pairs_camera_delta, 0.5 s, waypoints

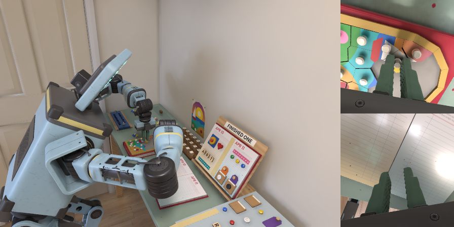R -12 247 1092, -1 90 43, 83 24 -50, 21. L -143 146 1395, -1 91 42, 89 -18 41, 11. Base. Camera 769, 1 -91 -42

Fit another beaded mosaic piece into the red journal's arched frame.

R: position x=+0 y=+0 z=+0 | L: position x=-1 y=+0 z=+2 rotation rx=+0.0 ry=+0.0 rz=+0.0 grip=+15 | base forward=+0 left=+0 turn_left=+0.0
